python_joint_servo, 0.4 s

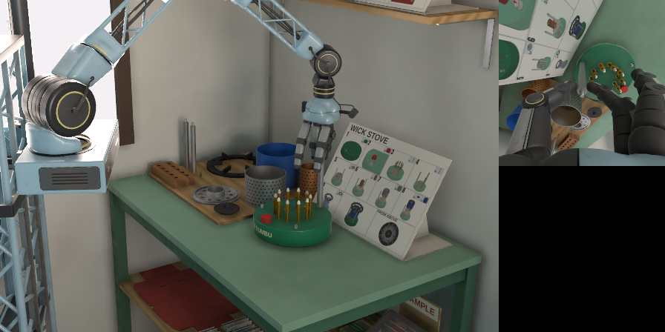R joints -39 47 -29 91 28 50 123, 751 253 1021, 0 0 -100, -55 -83 0, 16, tips 0 -20 176, 30 95 176, 0 19 178, -30 94 175. Torso joints 611. Base. Camera 386 -1726 1717, 7 94 -34, 100 -8 1
arm.servo_j([-0.688, 0.814, -0.505, 1.583, 0.485, 0.869, 2.153])
arm.gripper.move(0.016)
arm.move_thumb(0.000, -0.020, 0.176)
arm.move_index(0.030, 0.095, 0.176)
arm.move_middle(0.000, 0.019, 0.178)
arm.move_ring(-0.030, 0.094, 0.175)
torso.move(0.611)
base.move(0.000, 0.000, 0.000)

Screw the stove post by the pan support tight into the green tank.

arm.servo_j([-0.609, 0.788, -0.384, 1.582, 0.370, 0.844, 1.731])
arm.gripper.move(0.027)
arm.move_thumb(0.000, -0.027, 0.176)
arm.move_index(0.030, 0.105, 0.171)
arm.move_middle(0.000, 0.025, 0.178)
arm.move_ring(-0.030, 0.106, 0.170)
